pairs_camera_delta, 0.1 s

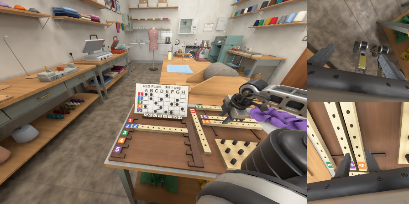R 362 85 528, 3 63 78, -11 77 -63, 36. L -357 207 151, 0 84 55, 81 -32 49, 110. Base. Head -36 33. Camera 439, 0 -84 -55

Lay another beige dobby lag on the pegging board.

R: position x=+46 y=+3 z=+4 rotation rx=+1.7 ry=+0.3 rz=-0.4 | L: position x=+0 y=+1 z=+0 | base forward=+0 left=+0 turn_left=+0.0
